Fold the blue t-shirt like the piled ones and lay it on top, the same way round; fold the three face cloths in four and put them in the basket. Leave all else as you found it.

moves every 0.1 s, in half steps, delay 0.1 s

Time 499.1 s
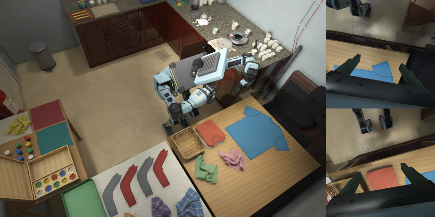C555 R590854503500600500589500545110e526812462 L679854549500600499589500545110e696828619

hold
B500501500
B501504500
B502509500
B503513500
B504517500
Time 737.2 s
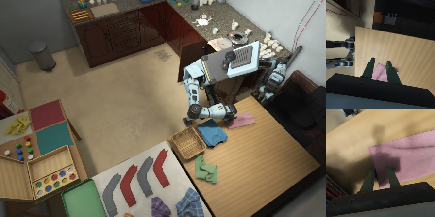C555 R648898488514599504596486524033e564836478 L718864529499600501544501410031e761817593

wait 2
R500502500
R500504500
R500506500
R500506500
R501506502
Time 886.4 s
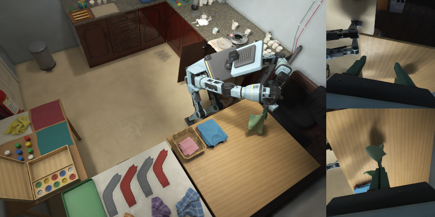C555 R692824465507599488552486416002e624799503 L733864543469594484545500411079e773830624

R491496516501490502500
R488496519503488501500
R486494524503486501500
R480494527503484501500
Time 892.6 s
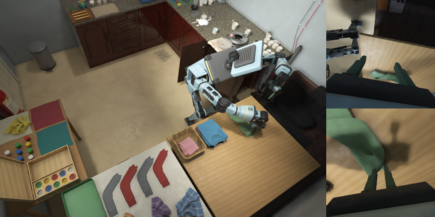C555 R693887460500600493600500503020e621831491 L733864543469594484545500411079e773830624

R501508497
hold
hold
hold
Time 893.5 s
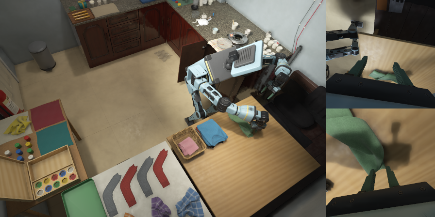C555 R693886460500600493600501503030e622831491 L731865541471595486543500410072e773829621

R486460507500496500500 L475508467502508493496
R483464512500496500500 L472508463504508492500
R480470514503496501500 L469508460503510490496
R473476520504496501500 L465510457501512491500
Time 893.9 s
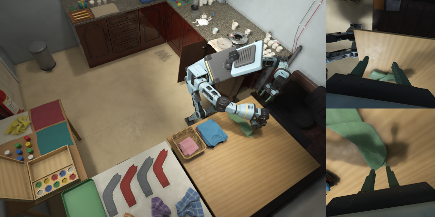C555 R690878462500600494600500506030e617827489 L726866535474596489538500408065e772828609

R464482530504494499500e448484479 L462510454499514492497e485488431
R455486540502494499500 L461508452498514490500e479484431
R449486546503494501500 L461506452498514490496
R445488554504494501500 L462508454498514490500
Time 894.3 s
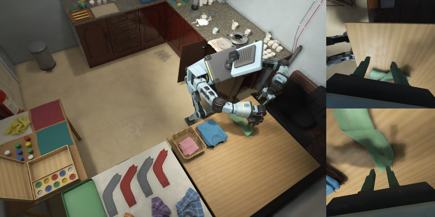C555 R683874468501600496600500509030e607823485 L718868525481598492529498404058e769826594

R445492559504494501500 L462512454498514490497
R447492558504494499500 L459510453499514492500
R453494558504494499500 L460510455499514492496
R460498555504494501500 L463512456497514491500e464494443
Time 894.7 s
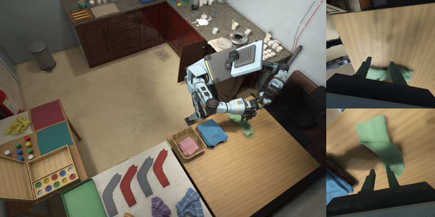C555 R671872480501600498599499514030e594823481 L710870514487599494518496402051e763825580

R468504552503496501500 L463514458497514492497e468494452
R471510549502496499500 L466516459497514492500e466494455
R472516546501496497500e473502497 L466518459495512493496
R472522546501496497500e478506497 L465520462495512493500
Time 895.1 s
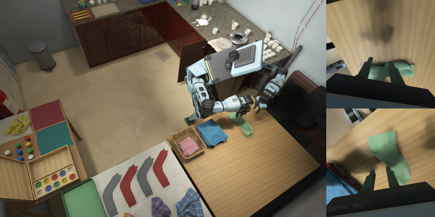C555 R664872491502600500598498518030e587823480 L702873505492599493507494400044e756824568

R476528545501496497500e480512497 L465520464496512495497
R476532541502496499500e484514497 L468520465496512495500
R480534537502496499500 L471520468498512494496
R484530531499496498500 L475518473498510494500
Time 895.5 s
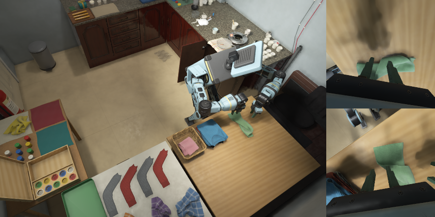C555 R658878501504600501598496521030e582825479 L695877497496600491498491400037e749825560

R486528526 L482518479496508495497
R492522518502498499500 L486512484497506497500
R494516513 L490508489
L495504493
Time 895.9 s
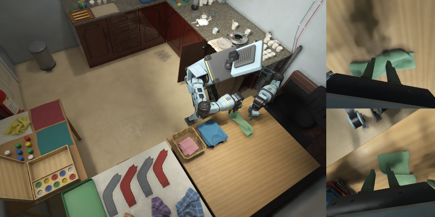C555 R655884507505600501597495523030e581829478 L690881492499599490491490401030e743826555

R499502503
hold
hold
R503506501 L496506501
R503514503 L493512505
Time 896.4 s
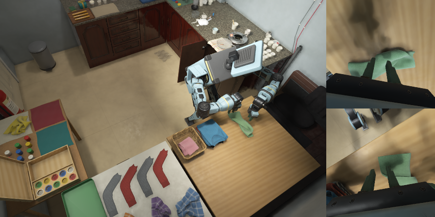C555 R654885508505600502597495523030e580829478 L690881491499599490491490401030e743827554

R505520507499502498500 L489518506500498500500
R505524509 L488522507
R505526509499502498500 L487526505499498498500
R503526508499502498500 L491528503499498498500
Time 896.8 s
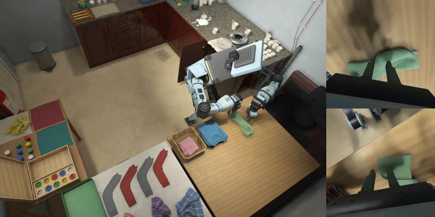C555 R655889509505600501597495522030e582831478 L688885492499599490492489401030e742829554

R501524504 L494528502500498500500
R503522501500502500500 L498526501500498500500
R503522501 L498526501
R501520502 L500526500
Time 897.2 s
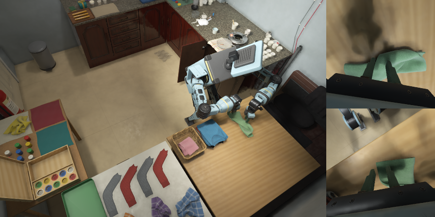C555 R656894510506600501598494521030e582835478 L686891493500599489493489401030e742832553

R500516500 L500520500
R502510499 L500514500
R500506500 L500508500
hold
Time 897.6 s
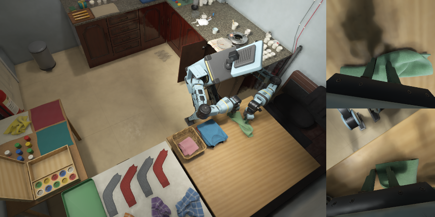C555 R656898510506600501598494521030e583837478 L686895493500599489493489401030e742834552

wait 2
L500504500
R500502500
R502504499 L500504500
R502506499
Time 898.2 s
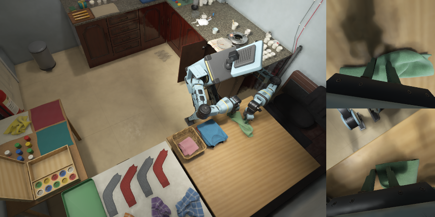C555 R656898510506600501598494521030e583837478 L686896493500599489493489401030e742834552

R500506500 L500506500
R500506500
hold
R500504500
R502504499500500500496 L501504497502500499494
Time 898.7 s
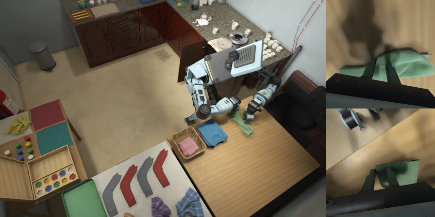C555 R656899510506600501598494521030e583838478 L686896493500599489493489401030e742835552

L501506496
R504504501500500500495 L501504496500500500490
R504504501 L501504496500500500496
R504504501501500502494 L501506496502500499491
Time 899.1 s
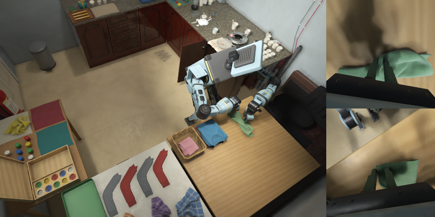C555 R657899510507600501598493521022e583838478 L686896492500599489493489401018e741835552

R504504501 L501506496502500499497
R504504501501500502497 L500504494500500500494
R507504502 L499506496500500500504
R506504500500500500496 L501506496502500499495
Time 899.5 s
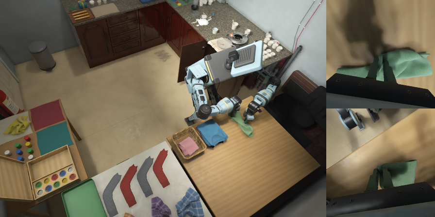C555 R658899510506600501598493521013e584838478 L686896491500599489493489401013e741835552

R504504501 L501504496
R504504501501500502497 L500504494
R506504500 L500506494500500500497
hold
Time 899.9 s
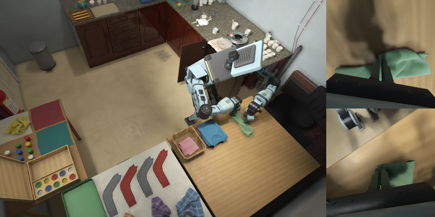C555 R659899511506600501598494521005e586838479 L686896490500599489493489401007e740835551

R502506499500500500500
hold
R500504500500500500490
L501504497502500499490
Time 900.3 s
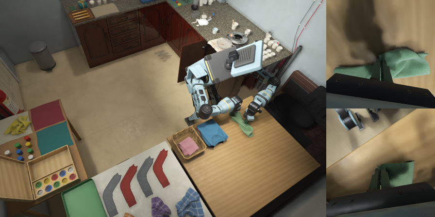C555 R659899511506600501598494521004e586838479 L686896490499599489493489401004e740835551

hold
L499506498500500500500
hold
hold
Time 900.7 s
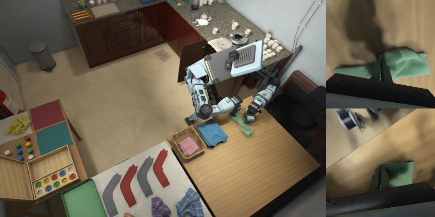C555 R659899511507600501598493521004e586838479 L686896489499599489493489401004e740835551

R499498498501496502500 L503498501
R499490498501494502500 L503490503502498499500
R501480496501492502500 L503482503
R498470494501488502500 L504472505502498499500
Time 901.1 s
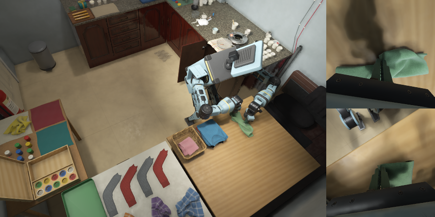C555 R659897510506600501597494523004e586837479 L686894490500599490494490401004e740835551

R497462491499484503500 L507464508503498501500
R497456491499482503500 L508458510503496501500
R496452489501480502500 L509454514504496501500
R495450487501478502500 L509450514504494499500
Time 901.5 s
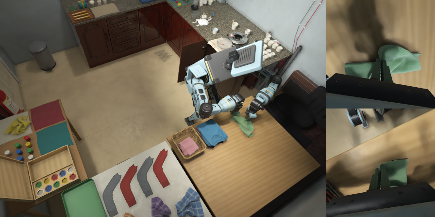C555 R659889509504600501594496535004e585833479 L688886492500600491496491400004e741831552

R496452484499472503500 L511450517504492499500e508468510
R496454484499468503500 L513452519504492501500e512466515
R496456482499464503500 L514456520504490501500e511476513
R497458480498462501500e498492501 L515458522504490501500e512480515
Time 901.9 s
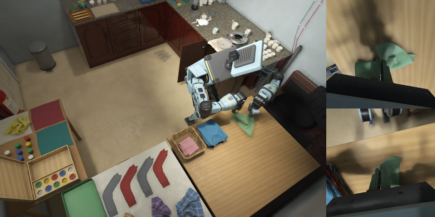C555 R658878505502600502584497554004e584828479 L690876496500600494502494400004e743825555

R496460478498462501500e494478502 L515460524504490501500
R497462480499462503500e497470503 L515460524504488501500
R498462482499464503500 L514462527504488501500
R496462482498462501500 L513462525504490501500
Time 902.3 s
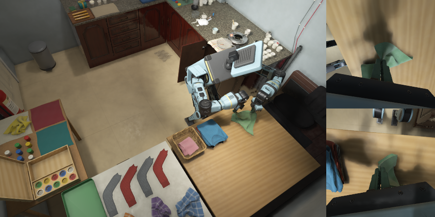C555 R657870501501600501566498575004e583823479 L694867501500600497510497401004e746821558

R494462483498462501500 L513462523504490501500
R495462487499462503500 L511462524504488501500
R495462491499462503500 L510462522502488499500
R493460494498462501500 L508460521502488499500e505474515
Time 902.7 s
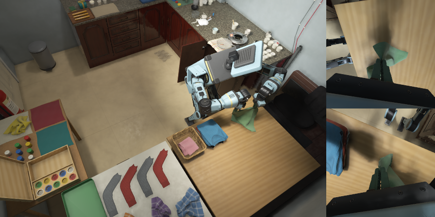C555 R656861497500600501542500591004e583821480 L696859506500600499518499402004e748817562

R492460496500462500500e493474505 L505460519502488499500e503472514
R492460496500464500500e488460509 L504458518502488499500
R492460496500464500500e488464509 L506460517502488499500
R492458496500464500500e494476507 L508460516500488500500
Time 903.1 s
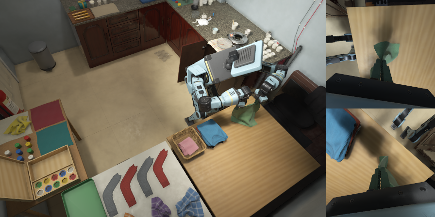C555 R655852496500600500515500599004e582815481 L697850510500600500526500403004e749812565

R490460495499462503500e493470509 L508460516500488500500
R490460495499462503500e493466511 L509458518502488499500
R488460496499464503500e495474508 L509460518501488497500
R487462494499466504500e500482506 L510462516501488497500
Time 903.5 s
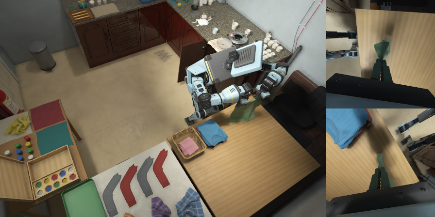C555 R655843496502600501487500599004e581808483 L697841514499600500534500406004e750807567

R486464492499470504500 L511466513501488497500
R486468492499474504500 L511468513503488497500
R487474494498478505500 L510472511502490495500
R486480492498480505500e498482507 L512478509502492495500
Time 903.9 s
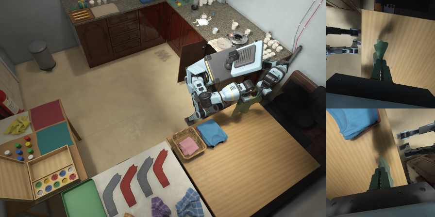C555 R654835496502600501465499594004e581805484 L696834516498600500541500409004e749803569

R486486492498486505500e491476510 L512484509
R486490492498490505500e493478509 L514490508502496495500
R486494492 L513496506
L514498503
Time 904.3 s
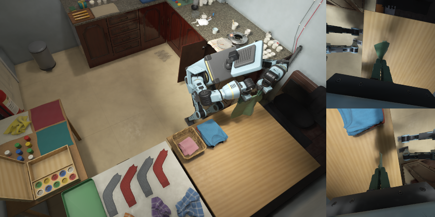C555 R654832496502600501455500589004e581802485 L696830517498600499544500410004e748801570

hold
hold
L514502503
hold
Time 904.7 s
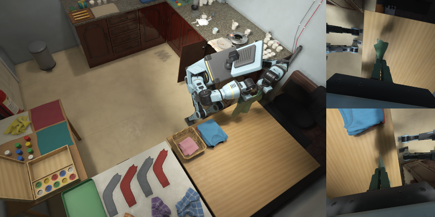C555 R654832496502600501455500589004e581801486 L696830517498600500544500410004e748801570

hold
hold
hold
hold
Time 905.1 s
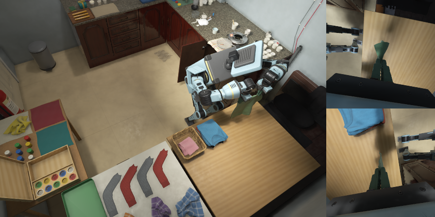C555 R654832496502600501455500589004e581801486 L696830517498600500544500410004e748801570

hold
hold
hold
hold
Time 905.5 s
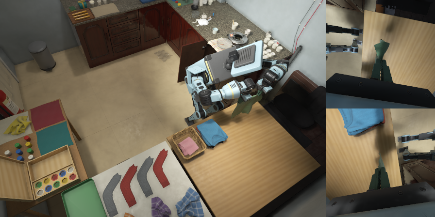C555 R654832496502600501455500589004e581801486 L696830517498600500544500410004e748801570

hold
hold
hold
hold
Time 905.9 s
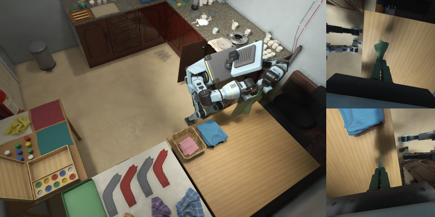C555 R654832496502600501455500589004e581801486 L696830517498600500544500410004e748801570

hold
hold
hold
hold
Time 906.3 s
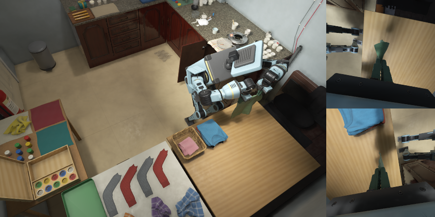C555 R654832496502600501455500589004e581801486 L696830517498600500544500410004e748801570

hold
hold
hold
hold
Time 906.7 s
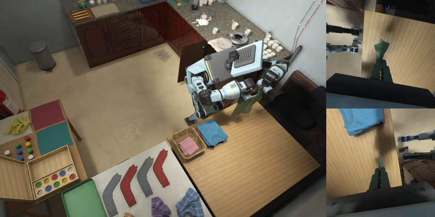C555 R654832496502600501455500589004e581801486 L696830517498600500544500410004e748801570

hold
hold
hold
hold
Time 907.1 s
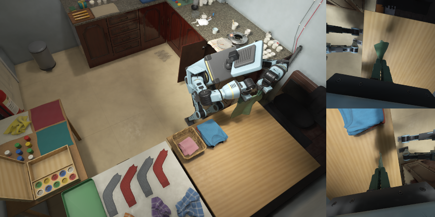C555 R654832496502600501455500589004e581801486 L696830517498600500544500410004e748801570

hold
hold
hold
hold
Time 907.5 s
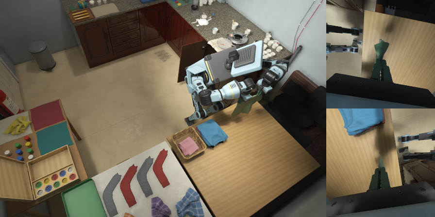C555 R654832496502600501455500589004e581801486 L696830517498600500544500410004e748801570

hold
hold
hold
hold
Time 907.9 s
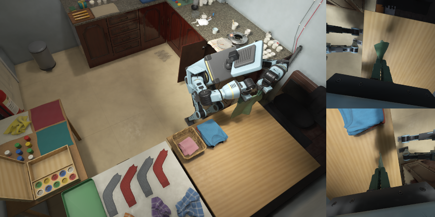C555 R654832496502600501455500589004e581801486 L696830517498600500544500410004e748801570

hold
hold
hold
hold
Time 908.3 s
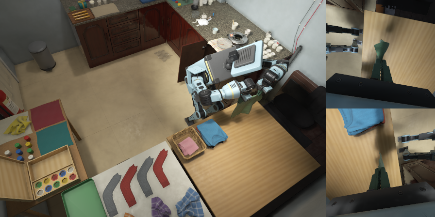C555 R654832496502600501455500589004e581801486 L696830517498600500544500410004e748801570

hold
R492504496 L508502499
R499504498 L501502497
R502502499 L497502497
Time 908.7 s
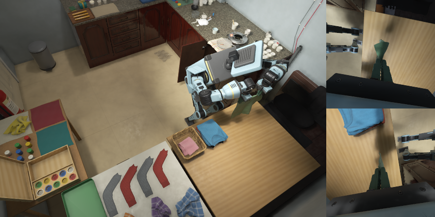C555 R654832496501600501455500589004e581801486 L696830517499600500544500410004e748801569

R505502502 L494500496
R505502502 L496500495
hold
hold
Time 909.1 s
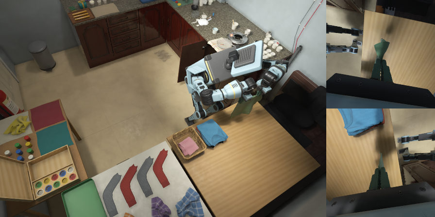C555 R655832497500600500455500589004e583801486 L695830516500600501544500410004e746800568

R500500500
hold
hold
hold
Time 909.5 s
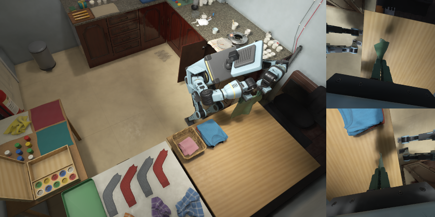C555 R655832497500600500455500590004e583801486 L695830516500600501544500410004e746800568

hold
hold
hold
hold
hold
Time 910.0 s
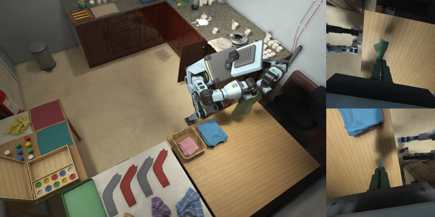C555 R655832497500600500456500590004e583801486 L695830516500600501544500410004e746800568

hold
hold
hold
hold
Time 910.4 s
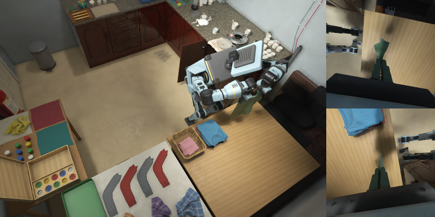C555 R655832497500600500456500590004e583801486 L695830516500600501544500410004e746800568

hold
R494502507 L496502508
R490504514 L490504514
R484506521 L486506520
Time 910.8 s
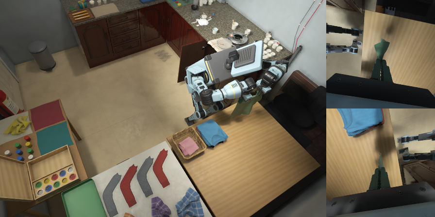C555 R655832497500600500456500590004e583801486 L694831517500600500544500410004e746800568

R481508524 L483508523
R479510525 L482510526499500503500e506496511
R479512525 L482512526
R482516521 L483516523
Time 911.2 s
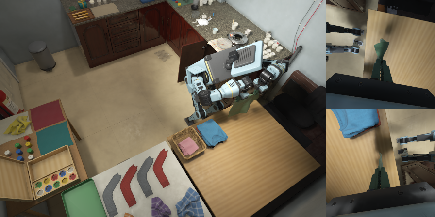C555 R651834503500600500456500590004e580801485 L690833522500600500544500410004e747800569

R485520516e483500500 L487522517
R491524503503500501500 L494526507503498501500
R499526492505500502500 L502528493505498502500
R508532476507500502500 L511532477507500502500
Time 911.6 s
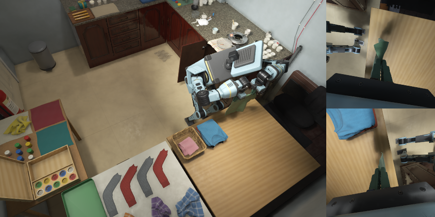C555 R648839505499600501456499590004e577802485 L688838525499600501545501411004e749802570

R515536465508500504500 L517536466507500502500
R516536462506500504500 L519536463506500504500
R517534464505500502500 L519534463505500502500
R516532467503500503500 L517534466505500502500
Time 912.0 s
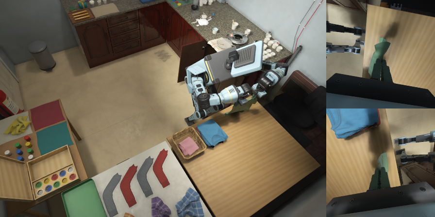C555 R651846498497600506456493589004e578808483 L691845518496600506544507411004e749807566

R516532467503500503500 L516534469e495516487
R516534467503500501500 L516534469503500501500e497512491
R516532467504500501500 L516532469503500501500
R516532467 L518532468504500501500
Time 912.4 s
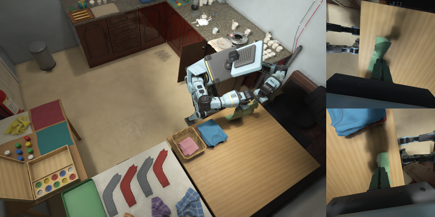C555 R655854491496599509456490589004e581813481 L695852511495600508544510411004e748811563

R516532467503500501500 L518532468504500501500
R516532467503500503500 L516532469503500501500
R516532467503500503500e521512499 L516532469503500501500
R516532469503500501500 L518532468503500501500
